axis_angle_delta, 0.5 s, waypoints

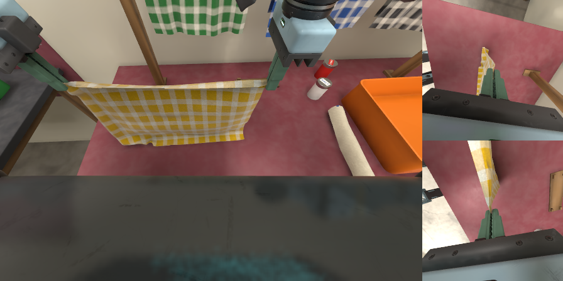R 430 -129 1063, -2 0 -100, 100 1 -2, 2. L 428 325 1063, 8 0 -100, 100 1 8, 2. Base. Head 0 63. Camera 182 0 1276, 45 0 -89, 0 -100 0

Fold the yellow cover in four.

right position: 4.2 0.0 -4.0; rotation: -0.05 -0.88 0.48 1.0; gripper: 0.0
left position: 4.3 0.0 -4.0; rotation: -0.01 1.00 -0.02 1.3; gripper: 0.0
